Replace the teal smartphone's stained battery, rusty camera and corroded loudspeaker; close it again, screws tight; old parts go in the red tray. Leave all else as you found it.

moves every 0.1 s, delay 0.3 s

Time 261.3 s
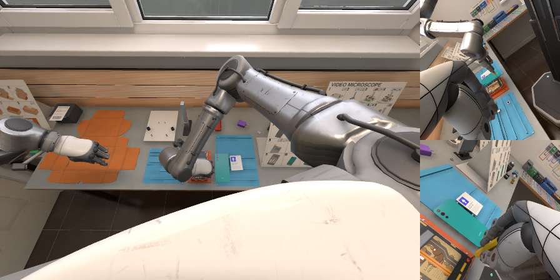C560 R494680307502600497600498508004t517538634i526559635m508558635r489538570e522578344 L399640303517598500402517500000t523452587i519448635m506453580r489456571e348554234 E482560

R501493499500517500500
R501494499500531500500
R501497500500543500500
R502499501500551500500
R502499500499554500500e545508506
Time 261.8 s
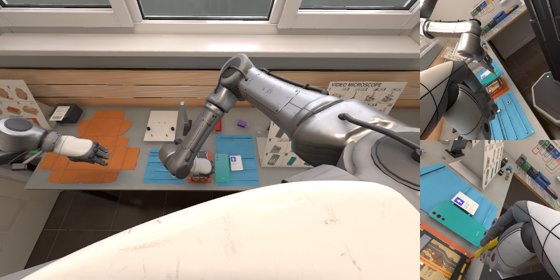C560 R494678307502600497600498496004t517538634i526559635m508558635r489538570e525578345 L399640303517598500402517500000t523452587i519448635m506453580r489456571e348554234 E482560

R502499500499555501500
R501499500499555501500
R502500500499555501500e557506499
R502500500499555501500
R501500500499556501500
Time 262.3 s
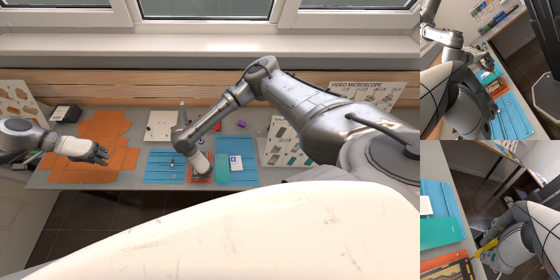C560 R494678307499600497552498415004t517538634i526559635m508558635r489538570e552582348 L399640303517598500402517500000t523452587i519448635m506453580r489456571e348554234 E482560

R502500500500556501500
R502499499500555501500
R502499498500555502500
R500499497500555502500e565549442
R500499497501555502500
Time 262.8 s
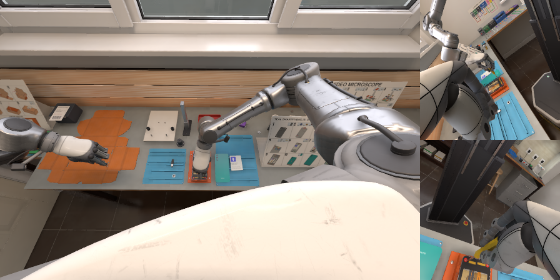C560 R494678308497600499456498410004t517538634i526559635m508558635r489538570e581586343 L399640302517598500402517499000t523452587i519448635m506453580r489456571e348554234 E482560

R501500498502554502500
R501500499502550502500
R501500499502538501500
R501500500502526500500
R501500500502513500500
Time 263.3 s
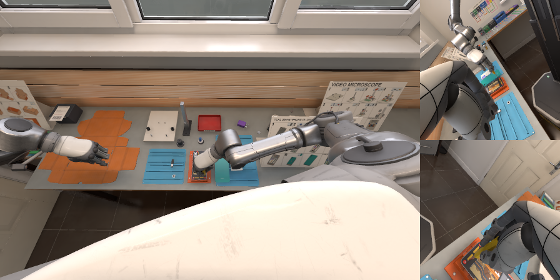C560 R493678308497600501403497476004t517538634i526559635m508558635r489538570e603609315 L399640303517598500402517500000t523452587i519448635m506453580r489456571e347554234 E482560

R501500500
hold
hold
R502499497502500502500
R503499495503500503500
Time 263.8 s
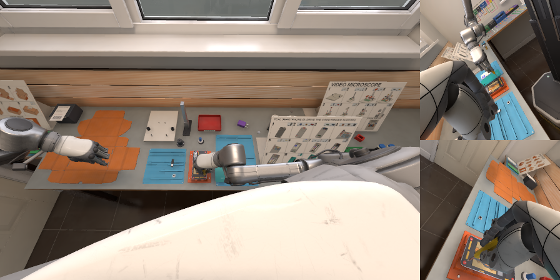C560 R493678308498600503401497517004t517538634i526559635m508558635r489538570e606623292 L399641303517598500402517500000t523452587i519448635m506453580r489456571e348554235 E482560

R503501496
R502503498
R501504500
R501504500
hold
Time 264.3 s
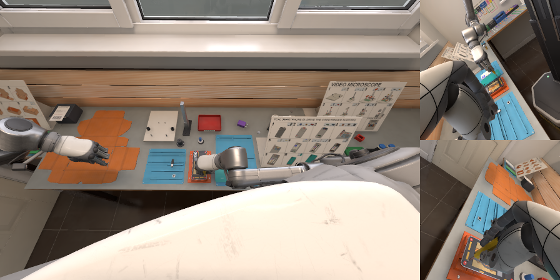C560 R494678307495600506402494516004t517538634i526559635m508558635r489538570e607624289 L399640303517598500402517500000t523452587i519448635m506453580r489456571e347554235 E482560

R501500499
hold
hold
R501500499
R501501499
R501503499
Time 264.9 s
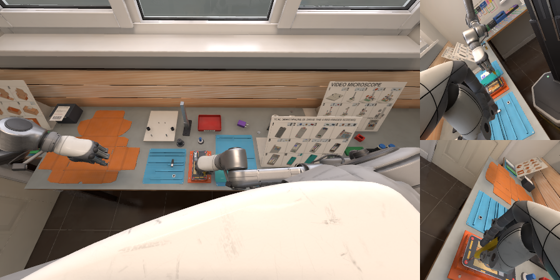C560 R494680307495600506402494516004t517538634i526559635m508558635r489538570e607624289 L399640303517598500402517500000t523452587i519448635m506453580r489456571e347554235 E482560

R501504499
R501504499
hold
R502503500500495500500
R502502500500484500500
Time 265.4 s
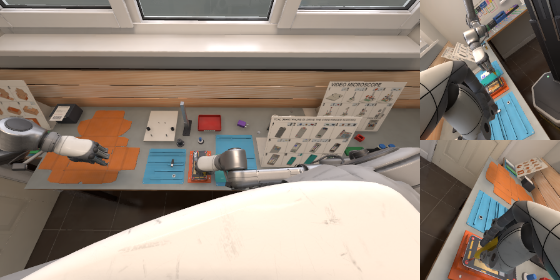C560 R494681307495600506402494516004t517538634i526559635m508558635r489538570e607624289 L399640303517598500402517500000t523452587i519448635m506453580r489456571e347554235 E482560

R502502500500470500500
R502502500500457500500
R502501501499451500500
R503501503498451499500
R503501503498455499500
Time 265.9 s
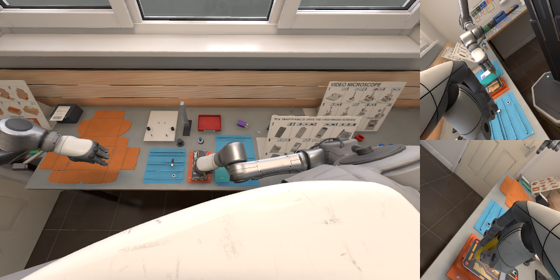C560 R493681307493600506401494486004t517538633i526559635m508558635r489538570e607617302 L398640303517598500402517500000t523452587i519448635m506453580r489456571e347554235 E482560

R503501503499460499500
R503500502499461498500
R502500500500460498500
R501500499500455498500
R501500499500450498500
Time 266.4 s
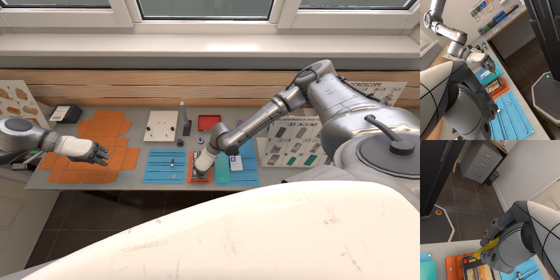C560 R494680307491600499448495415004t517538633i526559635m508558635r489538570e574576348 L399640303517598500402517500000t523452587i519448635m506453580r489456571e348554234 E482560

R501500499500447498500
R500500499500446498500
R499501499501445498500
R499501499502445499500
R500501499502446499500
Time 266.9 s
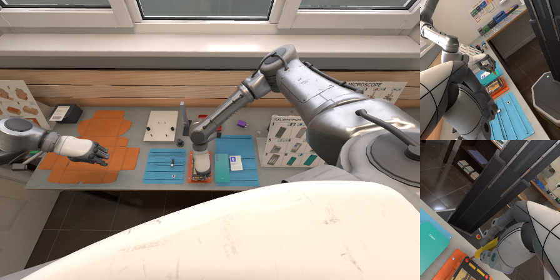C560 R494680307496600494532496406004t517538633i526559635m508558635r489538570e548575350 L399640303517598500402517500000t523452587i519448635m506453580r489456571e347554234 E482560

R501501499502446499500
R501501500502451500500
R501501499502461500500
R501501499501475500500
R501501500501489500500
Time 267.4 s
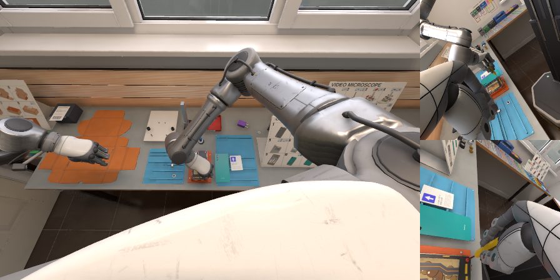C560 R494680307501600495596497471004t517538633i526559635m508558635r489538570e524574346 L399640303517598500402517500000t523452587i519448635m506453580r489456571e348554234 E482560

R501501500501497500500
hold
hold
R501497500
R501494500
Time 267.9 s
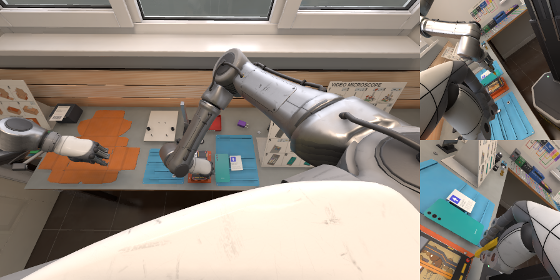C560 R494680307503600496600497493004t517538634i526559635m508558635r489538570e519574344 L399640303517598500402517500000t523452587i519448635m506453580r489456571e348554235 E482560

R501493500
R501493499
R501495499
R501497499
hold
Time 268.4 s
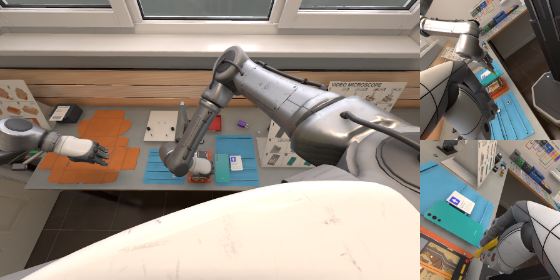C560 R494678307503600497600497493004t517538634i526559635m508558635r489538570e520572345 L399640303517598500402517500000t523452587i519448635m506453580r489456571e348554234 E482560

hold
R501498500500503500500
R500497500500509500500
R498497499499523500500
R496497499499536500500
R496497500499546501500e534505509
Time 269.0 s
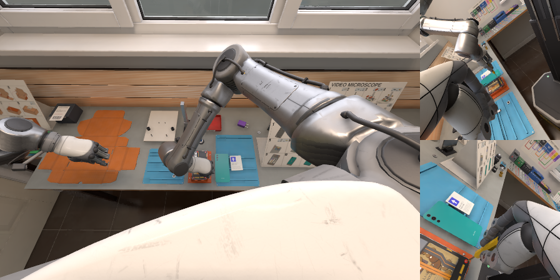C560 R494677307503600497600497492004t517538634i526559635m508558635r489538570e520571345 L399640303517598500402517500000t523452587i519448635m506453580r489456571e348554234 E482560

R495497501499552501500e541505509
R494497501499555501500e546506508
R494498500499555500500e550506506
R494498500499556501500e551506503
R494499499499556501500e552504501
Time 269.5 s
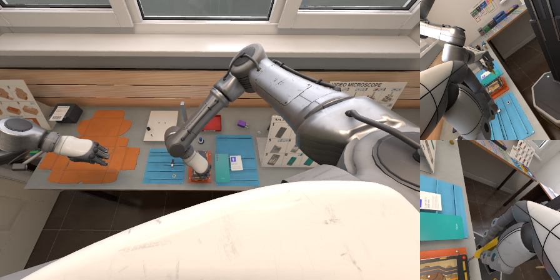C560 R492676307499600495574497433004t517538634i526559635m508558635r489538570e534573349 L399640303517598500402517500000t523452587i519448635m506453580r489456571e348554234 E482560

R495499499500556501500e550501499
R495500500501555501500e548502496
R494499500500552502500e550514489
R494499497499549502500e560539474
R494499495500550502500
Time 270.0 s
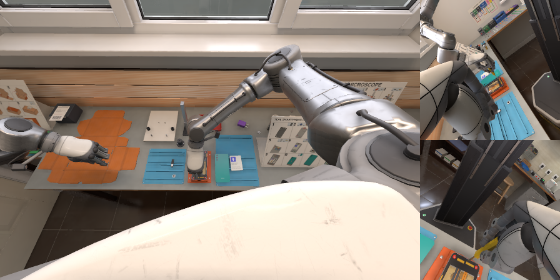C560 R487675307496600499473498404004t517538634i526559635m508558635r489538570e563575350 L399640302517598500402517500000t523452587i519448635m506453580r489456571e348554234 E482560

R494499496501552502500
R494499499502554502500
R493499500502555502500
R493500500502555502500
R493500500502553501500
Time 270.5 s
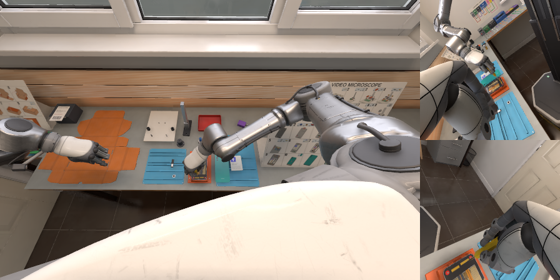C560 R483676307497600501411498454004t517538634i526559635m508558635r489538570e588598333 L399641302517598500402517500000t523452587i519448635m506453580r489456571e347554234 E482560

R494500500503544500500
R496499499503531500500
R499499500502518500500
hold
R501499500
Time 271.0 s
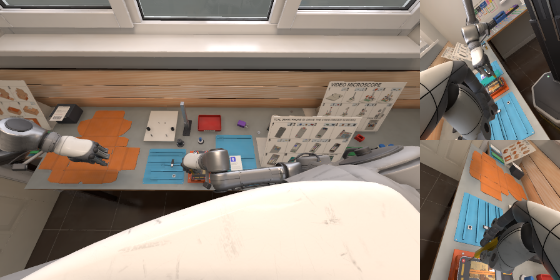C560 R479676308499600504412497547004t517538634i526559635m508558635r489538570e589635286 L399641303517598500402517500000t523452587i519448635m506453580r489456571e348554235 E482560

hold
R501499499501500500500
hold
hold
R500499499e494508482
